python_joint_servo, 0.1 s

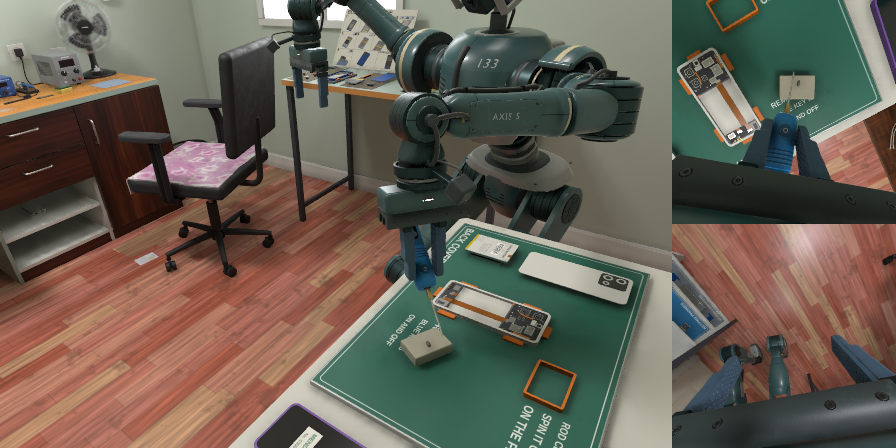R joints -26 135 40 108 -51 82 -138, 398 -252 193, 0 0 -100, 0 -100 0, 110. L joints 104 42 -99 61 88 -95 -94, 589 384 109, 6 18 -98, 93 -36 -1, 29. Torso joints 253. Base. Camera 967 781 492, -45 -75 -49, -84 54 -5
right.servo_j([-0.452, 2.359, 0.702, 1.893, -0.883, 1.439, -2.416])
right.gripper.move(0.110)
left.servo_j([1.813, 0.736, -1.733, 1.064, 1.536, -1.654, -1.638])
left.gripper.move(0.029)
torso.move(0.253)
base.move(0.000, 0.000, 0.000)

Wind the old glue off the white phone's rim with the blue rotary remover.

right.servo_j([-0.453, 2.358, 0.701, 1.895, -0.885, 1.437, -2.415])
left.servo_j([1.835, 0.768, -1.809, 1.102, 1.428, -1.625, -1.572])
left.gripper.move(0.000)
torso.move(0.254)
